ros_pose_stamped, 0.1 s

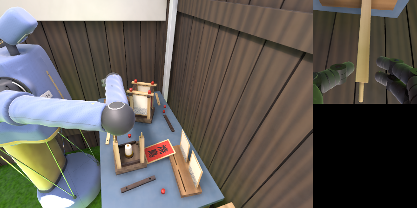R 407 337 1001, -29 82 -50, -94 -33 0, 39, tips 0 -31 176, 15 30 178, -15 30 178. Base. Camera 735 -776 1626, 4 80 -60, 100 -1 5
pose: {position: {x: 0.4072, y: 0.3375, z: 1.0006}, orientation: {x: -0.707, y: 0.500, z: 0.410, w: 0.288}}
gripper: {position: 0.0391}
thumb: {thumb_x: 0.0000, thumb_y: -0.0314, thumb_z: 0.1761}
index: {index_x: 0.0152, index_y: 0.0303, index_z: 0.1779}
middle: {middle_x: -0.0152, middle_y: 0.0303, middle_z: 0.1777}
base: {forward: 0.0000, left: 0.0000, turn_left: 0.000}

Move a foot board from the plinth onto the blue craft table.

pose: {position: {x: 0.4138, y: 0.3202, z: 1.0202}, orientation: {x: -0.706, y: 0.500, z: 0.410, w: 0.288}}
gripper: {position: 0.0392}
thumb: {thumb_x: 0.0000, thumb_y: -0.0315, thumb_z: 0.1761}
index: {index_x: 0.0152, index_y: 0.0300, index_z: 0.1778}
middle: {middle_x: -0.0152, middle_y: 0.0304, middle_z: 0.1776}
